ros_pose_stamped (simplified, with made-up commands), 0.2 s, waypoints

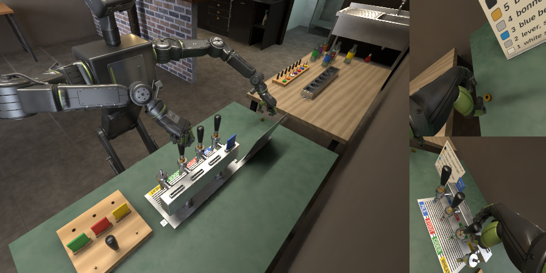R 491 -51 1073, 0 0 -100, 81 58 0, 26, tips 15 26 124, 24 68 125, 6 66 125, -10 40 66, -22 39 60. L 493 609 851, 0 -1 -100, -98 -21 0, 19, tips 17 -23 106, 17 -70 108, 6 -43 74, -10 -40 66, -22 -39 60. Base. Camera 903 -373 1590, -49 54 -69, 72 70 3
right_pose: {position: {x: 0.4911, y: -0.0505, z: 1.0726}, orientation: {x: -0.457, y: -0.889, z: -0.002, w: 0.001}}
right_gripper: {position: 0.0255}
right_thumb: {thumb_x: 0.0153, thumb_y: 0.0264, thumb_z: 0.1240}
right_index: {index_x: 0.0239, index_y: 0.0681, index_z: 0.1253}
right_middle: {middle_x: 0.0063, middle_y: 0.0658, middle_z: 0.1251}
right_ring: {ring_x: -0.0096, ring_y: 0.0398, ring_z: 0.0662}
right_little: {little_x: -0.0215, little_y: 0.0393, little_z: 0.0597}
left_pose: {position: {x: 0.4929, y: 0.6088, z: 0.8514}, orientation: {x: 0.778, y: -0.628, z: 0.003, w: 0.002}}
left_gripper: {position: 0.0185}
left_thumb: {thumb_x: 0.0168, thumb_y: -0.0232, thumb_z: 0.1064}
left_index: {index_x: 0.0169, index_y: -0.0702, index_z: 0.1079}
left_middle: {middle_x: 0.0063, middle_y: -0.0433, middle_z: 0.0738}
left_ring: {ring_x: -0.0097, ring_y: -0.0404, ring_z: 0.0659}
left_little: {little_x: -0.0216, little_y: -0.0388, little_z: 0.0596}
base: {forward: 0.0000, left: 0.0000, turn_left: 0.000}

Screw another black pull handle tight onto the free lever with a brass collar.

right_pose: {position: {x: 0.4917, y: -0.0506, z: 1.0724}, orientation: {x: -0.410, y: -0.912, z: -0.005, w: 0.004}}
right_gripper: {position: 0.0231}
right_thumb: {thumb_x: 0.0153, thumb_y: 0.0286, thumb_z: 0.1240}
right_index: {index_x: 0.0238, index_y: 0.0695, index_z: 0.1251}
right_middle: {middle_x: 0.0063, middle_y: 0.0668, middle_z: 0.1251}
right_ring: {ring_x: -0.0096, ring_y: 0.0398, ring_z: 0.0663}
right_little: {little_x: -0.0213, little_y: 0.0395, little_z: 0.0599}
left_pose: {position: {x: 0.4929, y: 0.6093, z: 0.8514}, orientation: {x: 0.778, y: -0.628, z: 0.003, w: 0.002}}
left_gripper: {position: 0.0187}
left_thumb: {thumb_x: 0.0168, thumb_y: -0.0236, thumb_z: 0.1064}
left_index: {index_x: 0.0169, index_y: -0.0703, index_z: 0.1079}
left_middle: {middle_x: 0.0063, middle_y: -0.0433, middle_z: 0.0737}
left_ring: {ring_x: -0.0097, ring_y: -0.0404, ring_z: 0.0660}
left_little: {little_x: -0.0213, little_y: -0.0389, little_z: 0.0591}
